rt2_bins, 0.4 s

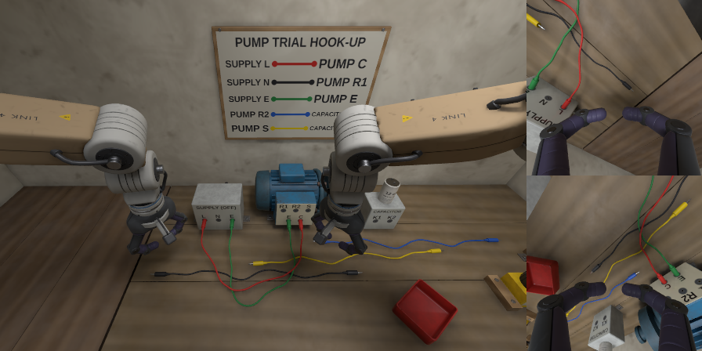R 422 -167 920, 10 -11 -99, 71 70 0, 20, tips 0 -19 130, 0 18 131. L 423 232 919, 11 10 -99, -70 71 0, 20, tips 0 19 130, 0 -18 130. Base. Head 0 40. Camera 104 0 1392, 76 0 -65, 0 -100 0

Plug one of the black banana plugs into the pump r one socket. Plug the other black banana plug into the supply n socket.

0 127 123 125 128 128 111 216 128 128 128 128 128 128 127 131 125 128 128 145 215 128 128 128 128 128 128 128 128 128 128 128
